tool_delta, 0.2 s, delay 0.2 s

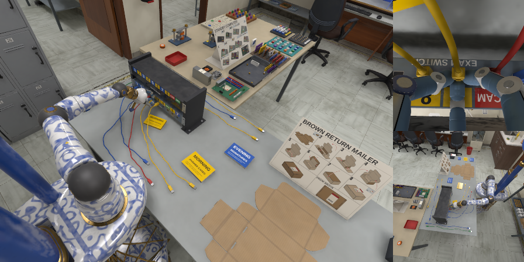R -194 857 940, 50 68 54, -43 -35 84, 6, tips 0 -14 145, 12 7 145, -4 1 145. Base. Camera 944, 6 77 64, 100 -8 0

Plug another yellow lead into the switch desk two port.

R505497494500500500506t500498500i502501500m498501500 B500500500
